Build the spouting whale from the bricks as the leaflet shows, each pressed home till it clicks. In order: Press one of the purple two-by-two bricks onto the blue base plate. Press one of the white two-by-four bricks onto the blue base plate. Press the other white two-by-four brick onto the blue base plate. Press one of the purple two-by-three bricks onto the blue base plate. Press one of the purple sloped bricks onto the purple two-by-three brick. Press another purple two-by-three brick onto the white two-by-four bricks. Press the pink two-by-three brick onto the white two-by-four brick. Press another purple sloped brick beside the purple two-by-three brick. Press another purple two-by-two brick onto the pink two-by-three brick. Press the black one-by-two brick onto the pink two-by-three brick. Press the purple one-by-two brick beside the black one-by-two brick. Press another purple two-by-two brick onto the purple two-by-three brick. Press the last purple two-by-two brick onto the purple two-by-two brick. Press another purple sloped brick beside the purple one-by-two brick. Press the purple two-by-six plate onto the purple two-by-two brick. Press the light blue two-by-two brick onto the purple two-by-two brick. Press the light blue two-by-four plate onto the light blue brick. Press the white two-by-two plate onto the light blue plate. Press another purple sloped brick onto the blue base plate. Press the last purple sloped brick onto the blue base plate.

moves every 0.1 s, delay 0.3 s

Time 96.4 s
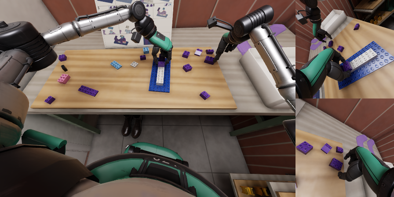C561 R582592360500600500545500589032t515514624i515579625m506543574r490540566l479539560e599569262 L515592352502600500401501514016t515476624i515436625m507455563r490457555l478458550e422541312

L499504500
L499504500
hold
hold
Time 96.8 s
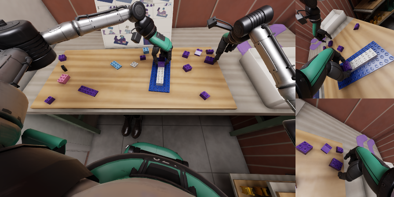C561 R582592360500600500545500589032t515514624i515579625m506543574r490540566l479539560e599569261 L515592352501600500401501514016t515476624i515436625m507455562r490457555l478458550e422540311

L499502500t501488497i502511497
L499501500t499500500i500501500
L499500500t500501500i500499500
L499499500t500501500i500499500
L498490498500499501500t500502500i500499500
L497482497500497501500t500503500i500498500
L498484498t500504500i500497500
Lt500501500i500496500m500501503r500501502l500501501
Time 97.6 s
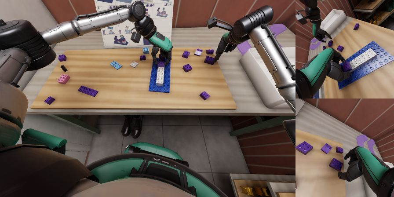C561 R582592360500600500545500589032t515514624i515579625m506543574r490540566l479539560e599569261 L514591351500600499401501514020t515479624i515433625m507455563r490457555l478458550e422539311

Lt500499500m500501506r500504504l500501503
Li500498500r500501505l501502506
L500500499m499500506r500501503l500500504
Li500499500m499500506r500499504l500500502
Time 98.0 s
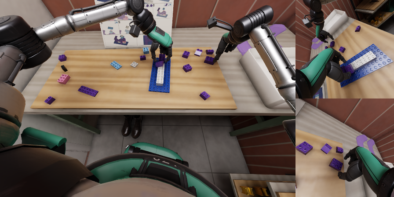C561 R582592360500600500545500589032t515514624i515579625m506543574r490540566l479539560e599569261 L513587351500600499401500512023t515481624i515429625m507456566r490459558l478459552e421538311

Lt500494500i500506500m500500505r500501506l501501504
Lt500488500i501512500m500500503l501501504
Lt500488500i501512500
Lt500490500i500506500
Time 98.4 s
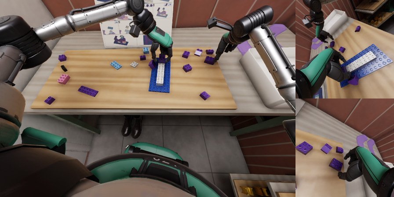C561 R582592360500600500545500589032t515514624i515579625m506543574r490540566l479539560e599569261 L514587351500600499401500512022t515480624i515428625m506456572r490459562l478460556e421538311

Lt500497500i500505500
Lt500497500
Lt500495498i501507498m500500499r500500499
Lt500498500i500501500m500501500
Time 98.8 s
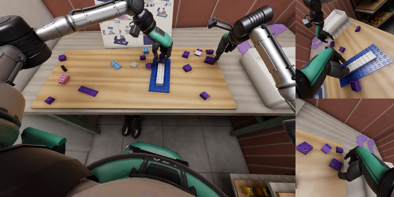C561 R582593360500600500545500589032t515514624i515579625m506543574r490540566l479539560e599569261 L513587351500600499401500512003t515466625i516440626m506456574r490460566l479461560e421538311

L500501500m500500501
L499504500500500498500m500500501
L499507500499500496500
L499508500499500496500
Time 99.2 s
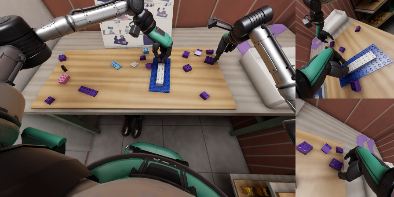C561 R582593360500600500545500589032t515514624i515579625m506543574r490540566l479539560e599569261 L513587351500600499401500512000t515464624i516443626m506457574r490460566l479461560e421538311

L499507500500500497500
L500504500500500498500
L501502499500500501500
L501501499501500506500
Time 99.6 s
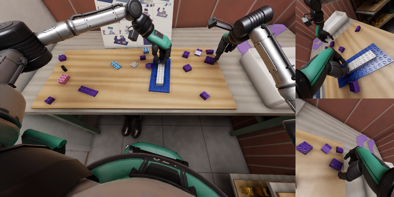C561 R582593360500600500545500589032t515514624i515579625m506543574r490540566l479539560e599569261 L513590351505600499401505512000t515464625i516443626m506457575r490460566l479461560e419540310

L502500499501500509500
L503499500502500510500
L502500500501500508500
L500499500501500504500
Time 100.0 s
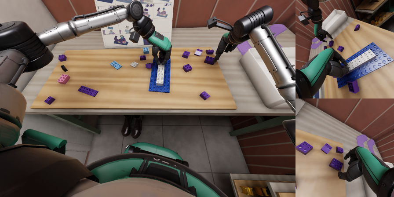C561 R582592360500600500545500589032t515514624i515579625m506543574r490540566l479539560e599569261 L513591351500600499401500512000t515464625i516443626m506457575r490460566l479461560e420540310

L499499500500500499500
L498499500499500493500
L498497500499500492500e490503496
L498494500
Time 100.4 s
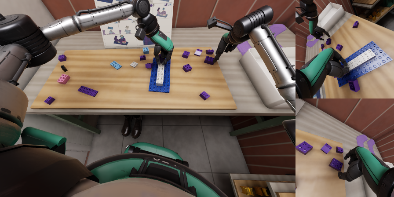C561 R582593360500600500545500589032t515514624i515579625m506543574r490540566l479539560e599569261 L514590351492600500401492512000t515464625i516443626m506457575r490460566l479461560e424538312

L500492500
L501493499
L501495499
L500497500
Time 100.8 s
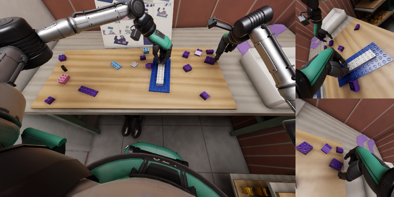C561 R582593360500600500545500589032t515514624i515579625m506543574r490540566l479539560e599569261 L513589351499600500401499512000t515464625i516443626m506457575r490460566l479461560e421538311

hold
hold
hold
L500496499t500505500i499495500
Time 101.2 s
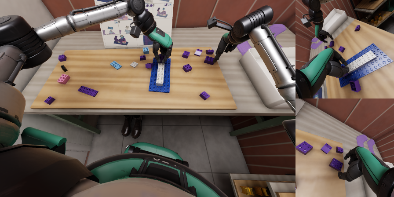C561 R582593360500600500545500589032t515514624i515579625m506543574r490540566l479539560e599569261 L513587351499600500401499512000t515464625i516443626m506457575r490460566l479461560e421538311

L500492499t500510500i499489500
L500490500t500515500i499485500
L500491500t500517500i500483500
L500494500
hold
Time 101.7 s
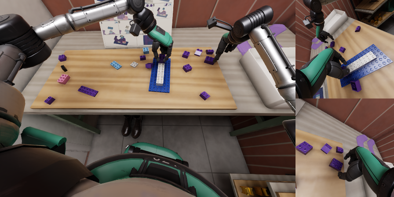C561 R582593360500600500545500589032t515514624i515579625m506543574r490540566l479539560e599569261 L514585351499600500401499512010t515471625i515436626m506456575r490460566l479461560e421537311

hold
hold
hold
hold
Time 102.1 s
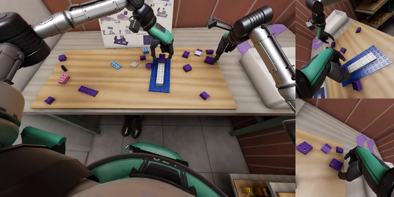C561 R582593360500600500545500589032t515514624i515579625m506543574r490540566l479539560e599569261 L514583351499600500401499512031t515485625i515421626m506456575r490460566l479461560e421536311

L495497500502501497500
L489495501505503494500
L483498502509505491500
L481503501511506489500
L481506501511506487500
L482507501511507486500
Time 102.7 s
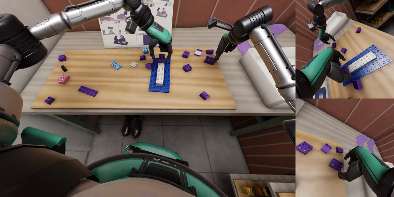C561 R582593360500600500545500589032t515514624i515579625m506543574r490540566l479539560e599569261 L512582351503600503401503514032t515485625i515421626m506456575r490460566l479461560e418537310

L482508502511507486500e475510480
L483508502511506486500e478509481
L486507502509505488500
L489507501506504491500
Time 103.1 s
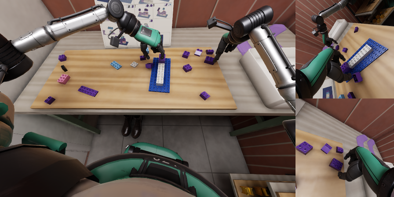C561 R582593360500600500545500589032t515514624i515579625m506543574r490540566l479539560e599569261 L504584352524595520405519526032t515485625i515421626m506456575r490460566l479461560e404542300

L493504501504503494500
L496504500
L499502500501501499500
hold
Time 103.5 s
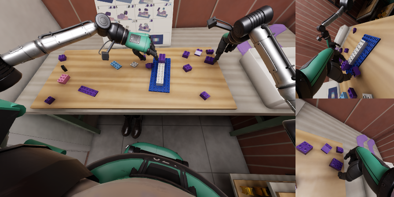C561 R582592360500600500545500589032t515514624i515579625m506543574r490540566l479539560e599569261 L500587353539588528410529534032t515485625i515421626m506456575r490460566l479461560e399545296

L500500500
hold
hold
hold
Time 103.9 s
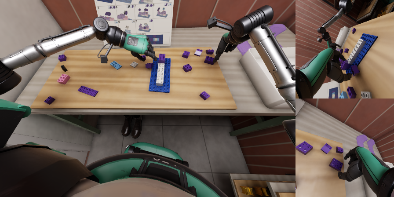C561 R582592360500600500545500589032t515514624i515579625m506543574r490540566l479539560e599569261 L499588354542586529412530536032t515485625i515421626m506456575r490460566l479461560e398546294

hold
L499506500501499499500
L498512500503499499500
L498515501504499498500
L498514501504499498500
L498515501504499498500
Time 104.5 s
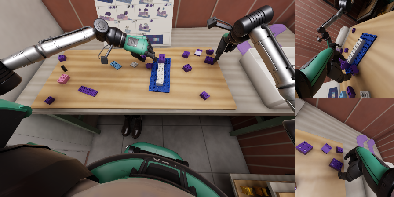C561 R582593360500600500545500589032t515514624i515579625m506543574r490540566l479539560e599569261 L498589354542586530412531536032t515485625i515421626m506456575r490460566l479461560e398546294

L498513501504499498500
L498509501
L499503500
hold
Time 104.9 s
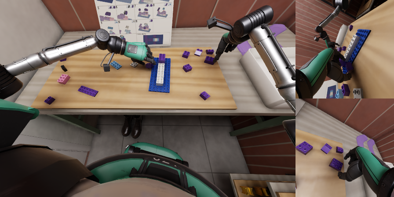C561 R582592360500600500545500589032t515514624i515579625m506543574r490540566l479539560e599569261 L498596354544583536412531537032t515485625i515421626m506456575r490460566l479461560e397549292

hold
Lt501502500
Lt501497500i500503500
Lt501495500i500505500
Li500506500
Lt501495500i500506500
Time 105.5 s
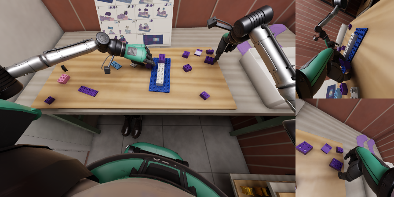C561 R582592360500600500545500589032t515514624i515579625m506543574r490540566l479539560e599569261 L497597355544582537412531536030t514485624i515422626m506456575r490460566l479461560e397550292

Lt500496500i500506500
Lt500496500i500506500
Lt500496500i500506500
Lt500496500i500501500
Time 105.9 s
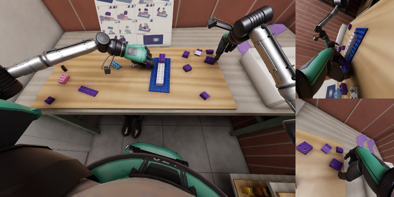C561 R582592360500600500545500589032t515514624i515579625m506543574r490540566l479539560e599569261 L497597354544582537412531537021t515479624i515429626m506457575r490460566l479461560e397550292

Lt500496500i500500499
Lt500497499i500507498
Lt501490497i502516496m500500497r500500498l500500498
Lt501482495i503523494r500500497
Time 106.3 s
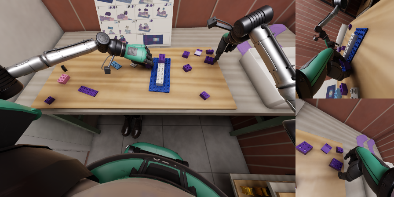C561 R582592360500600500545500589032t515514624i515579625m506543574r490540566l479539560e599569261 L497597355544582537412531537017t515475625i515431626m506457575r490460566l479461560e397550292

Lt502478493i504524492m500500497r500500497l501500497
Li503522493m500500497r500500497
Lm500500497r500500497l501499497
Lm500500497r500500497
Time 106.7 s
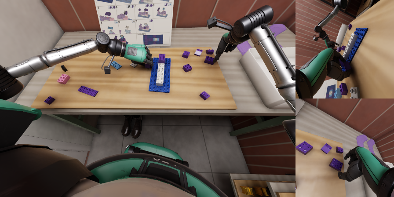C561 R582592360500600500545500589032t515514624i515579625m506543574r490540566l479539560e599569261 L497597355544582537412531537014t515475624i516434625m506456572r490460563l479461557e397550292

Lm500500497r500500497l500500498
L500499500m500500497r500499497l500500498
L500496500
L500490500m500500497l500499498
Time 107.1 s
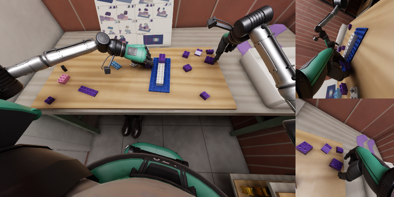C561 R582592360500600500545500589032t515514624i515579625m506543574r490540566l479539560e599569261 L497597355544582537412531536014t515474624i515434626m506456568r490460560l479460554e397550292

L500480500
L500472499499500501500m500499498r499499499
L499473497494501505500e501484506
L496478495489502509500m500499499r500499499l500499499
